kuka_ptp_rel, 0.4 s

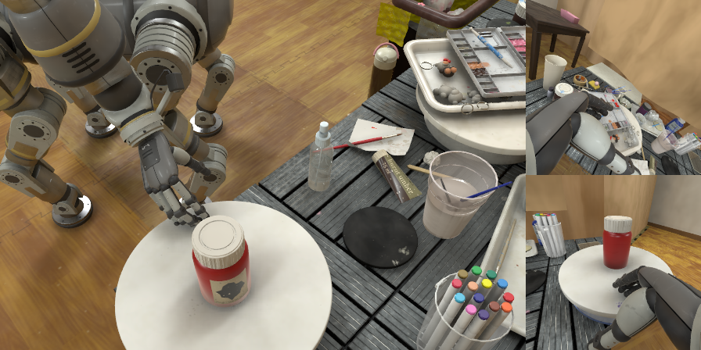R joints 0 36 -33 74 110 57 28, 242 -412 84, 61 0 -79, 3 -100 2, 79, tips 12 -6 104, 17 85 106, 3 85 106, -9 84 103, -24 84 88. L joints 40 28 -19 98 84 -44 15, 614 72 307, -19 -90 -38, -98 13 18, 81, tips 13 10 103, 18 -89 104, 3 -89 105, -11 -90 102, -24 -88 86. Torso joints 68. Camera 352 -876 643, -3 67 -75, 100 1 -2

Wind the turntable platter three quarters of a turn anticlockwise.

R: PTP_REL {A1 -1.26, A2 1.45, A3 -0.56, A4 -8.37, A5 -5.74, A6 -1.85, A7 12.01}
R: GRIP(79.6)
R: SET_ring({ring_x -0.5, ring_y 1.1, ring_z -0.7})
L: PTP_REL {A1 -0.08, A2 0.03, A3 0.03, A4 0.08, A5 0.03, A6 0.02, A7 -0.03}
